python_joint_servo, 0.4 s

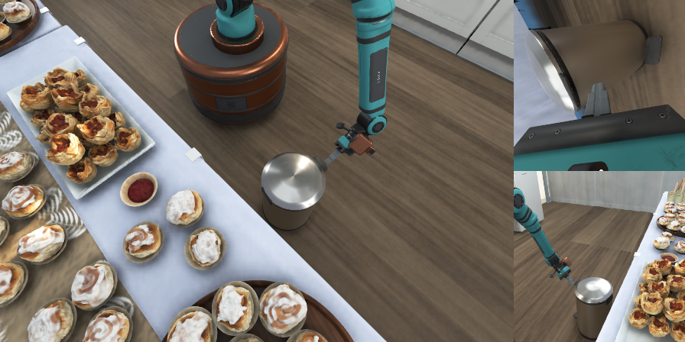R joints 0 54 103 -63 58 62, 797 -172 321, -15 -75 -64, 12 63 -76, 0. Camera 961 -703 1228, -34 29 -90, 70 72 -3
arm.servo_j([0.006, 0.938, 1.791, -1.097, 1.005, 1.090])
arm.gripper.move(0.000)

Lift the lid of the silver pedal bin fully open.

arm.servo_j([0.050, 0.903, 1.813, -1.126, 0.994, 1.069])
